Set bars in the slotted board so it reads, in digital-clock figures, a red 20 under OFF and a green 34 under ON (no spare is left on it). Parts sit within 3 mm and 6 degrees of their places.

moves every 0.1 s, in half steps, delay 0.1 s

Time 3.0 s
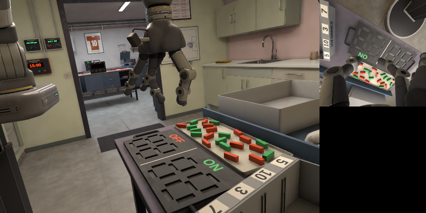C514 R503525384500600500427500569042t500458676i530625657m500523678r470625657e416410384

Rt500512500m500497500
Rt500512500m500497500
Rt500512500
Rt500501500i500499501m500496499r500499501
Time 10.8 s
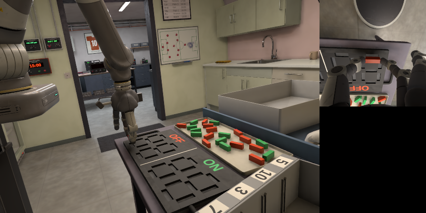C514 R465569439499600503462496593040t500468676i530609669m500531678r470609668e433412406

hold
hold
hold
R500510498
R500518498502500502500
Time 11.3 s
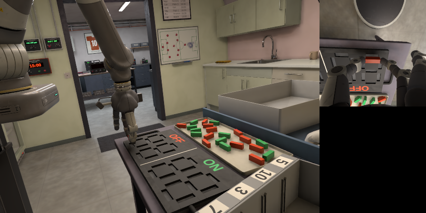C514 R465569439499600503462496592040t500468676i530609669m500531678r470609669e434412406

R502518500
R502512498t500503500i500501500m500496499r500501500
R498508500t500501500i500501500m500499500r500501500
R498506500t500499500i500499500m500501500r500499500
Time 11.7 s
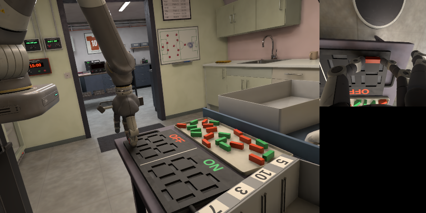C514 R465573439498600504462495592040t500467676i530610668m500531678r470610668e437415405

Rt500498500m500502500
R500500500t500496500m500503500
R500494500m500503500
R500488500t500505500i500516488m500495500r500516488
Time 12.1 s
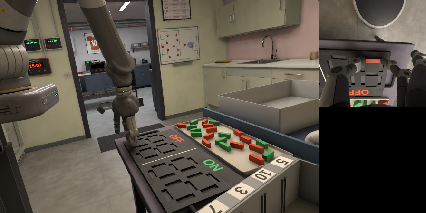C514 R465573439498600504462495592044t500466676i530609669m500533678r470609669e437415406

R500478500498500500500t500512500m500487500
R500474502498500498500
R500482500t500503499i500503498m500495498r500503498
Rt500503500i500502499m500496500r500502499
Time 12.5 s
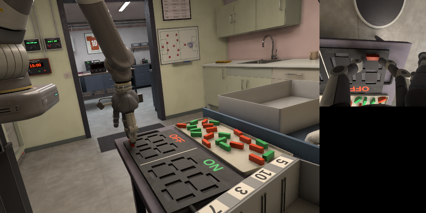C514 R465569439499600503462497593028t500473676i530623658m500524679r470623658e433412406

Ri500500501m500496499r500500501
Rt500503499i500497503m500495499r500497503
Rt500501500i500500499m500499500r500500499
R500504500t500503499i500499501m500495499r500499501
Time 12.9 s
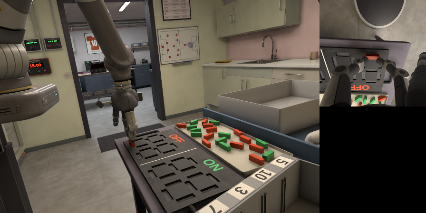C514 R465568439499600503462497592021t500476676i530623658m500519677r470623658e433412405

R500510500t500500501i500502498m500500501r500502498
R500512500t500500501m500502501
R500510500
R500512500
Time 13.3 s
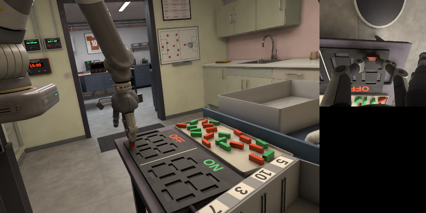C514 R465570439499600503462497592018t500477676i530624657m500518678r470624657e434413406

R500518500m500503501
R500518500
R498514500m500504502
R500514500t500501500m500505503
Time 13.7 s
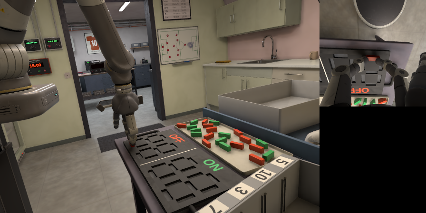C514 R465572439499600503462496592019t500476676i530625657m500518676r470625657e436414406

Rt500496499m500512503
R498504500t500488499m500521503
R498494500t500486499m500524503
R498492500t500489500m500523503
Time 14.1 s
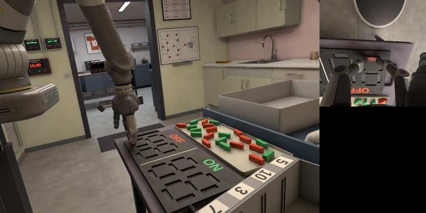C514 R465572439499600504462496593026t500473676i530625657m500521676r470625657e436414406

Rt500497500m500504500
Rm500495500
Rm500492499
hold
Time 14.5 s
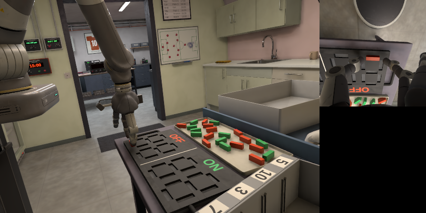C514 R465571439499600503462497592051t500464675i530625657m500538679r470625657e435413406

R500498500
R500488500
R506478501t500499500m500501500
R534476499500494500500
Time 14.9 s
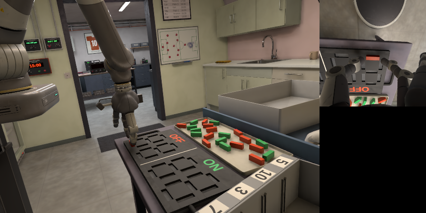C514 R465570439499600503462497592046t500464675i530625657m500533678r470625657e434412406

R567480499500488500500
R590490501500486502500
R600498500500484500500
R605500501500482500500
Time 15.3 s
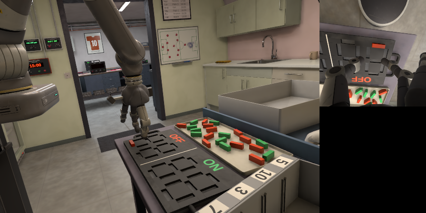C514 R478565439498600503455496589048t500464675i530625657m500534678r470625657e436415401

R605500501500482500500
R605500501500482498500e544552486
R605500501500482498500
R604500500500482498500
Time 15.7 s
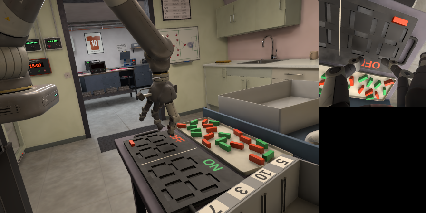C514 R501565439497600503443496582048t500464675i530625657m500534678r470625657e446426397

R604500500500482498500
R605502501500482498500
R605502501500482498500
R605500501500482498500
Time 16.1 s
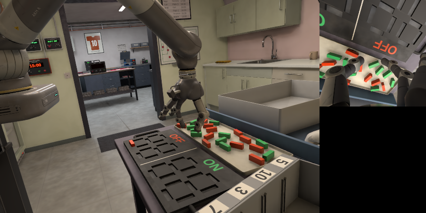C514 R525565439497600503432496573048t500464675i530625657m500534678r470625657e456439399

R602502500500484498500
R592506500500486498500
R578512501499488496500
R549516499499492496500
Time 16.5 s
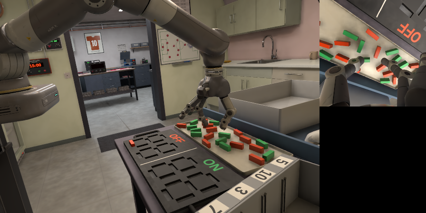C514 R547566439496600503423495564048t500464675i530625657m500534678r470625657e466455406

R522516499500496498500
R508510500
R502506502
R502502500500500498500
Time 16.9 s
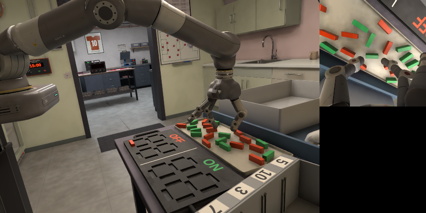C514 R554569439496600502421496561048t500464675i530625657m500534678r470625657e469463410

hold
R500500498
hold
R500502500
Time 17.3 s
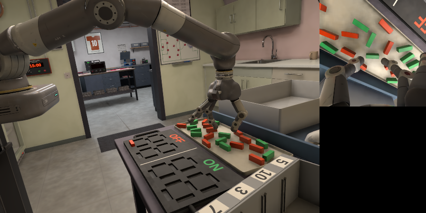C514 R554570439497600502420496561048t500464675i530625657m500534678r470625657e469463409

R500518500
R500534500
R502528500
R502514500t500503500m500496500
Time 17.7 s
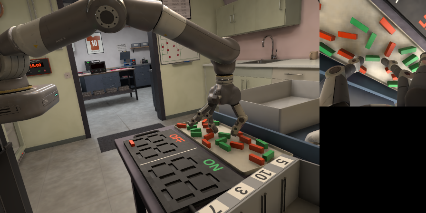C514 R554575439497600502421496561048t500464675i530625657m500534678r470625657e470465410

Rt500507500m500494500
R500498500t500503500i500498502m500495499r500498502
Rt500499500i500501500m500500501r500501500
Rt500501500i500498501m500496499r500498501
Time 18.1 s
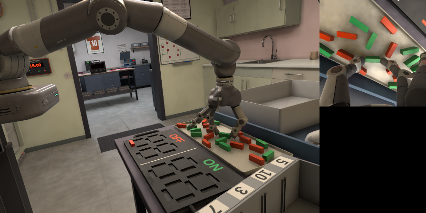C514 R554575439497600502421496561041t500467676i530624657m500531678r470624657e470467410

Rt500503499i500495505m500494498r500495505
Rt500504499i500493506m500494498r500493506
R500498500i500495504m500495499r500495504
R500488500m500496500
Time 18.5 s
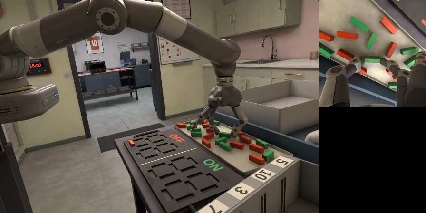C514 R554575439497600502421496561040t500466675i530618663m500530677r470618663e470466410

R495474497i500497503r500497503
R482456485500506500500i500497502r500497502
R465446471500512500500t500503500i500499501m500496499r500499501e473438459
R443458453500514500500i500501499r500501499
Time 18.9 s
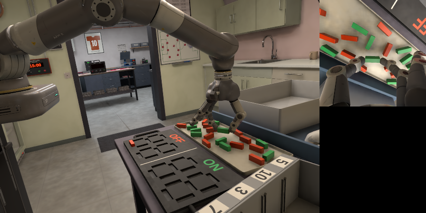C514 R552568437498600502423497563040t500466675i530613667m500530678r470613667e468461408

R425478441500516500500
R418492434500518502500
R418498434500518502500
R418500434500518502500
